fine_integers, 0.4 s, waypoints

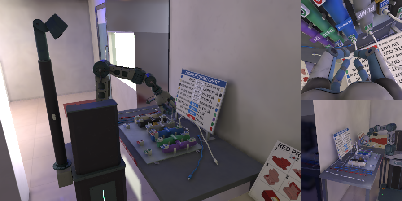R 53 -529 211, -5 -56 -83, 31 -80 52, 22, tips 0 -21 158, 21 0 157, 0 21 157, -21 0 157. Base. Camera -1115 132 728, 87 -38 -32, -41 -91 -2
5268,-52920,21117,25321,3825,-1840,2248,0,-2060,15765,2070,0,15731,0,2089,15728,-2107,0,15733,0,0,0

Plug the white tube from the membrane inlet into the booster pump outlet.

-660,-52131,22371,25765,-5124,-344,2253,0,-1988,15780,2032,0,15740,0,2141,15734,-2164,0,15730,-11,0,0
